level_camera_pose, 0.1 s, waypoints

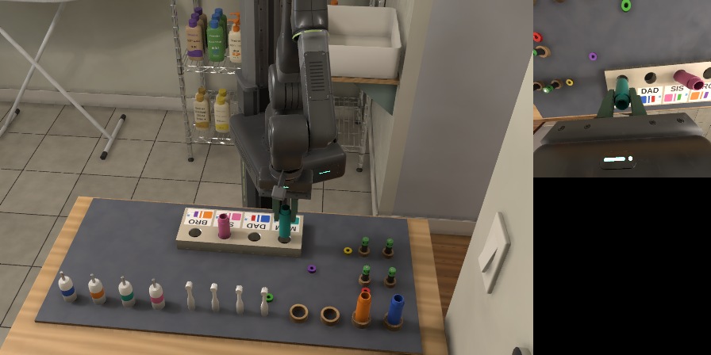R 37 910 925, 0 100 0, -99 0 10, 26. Base. Camera 1026, 0 65 76, 100 0 0
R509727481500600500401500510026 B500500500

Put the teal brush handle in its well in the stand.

R509732481500600500400500509000
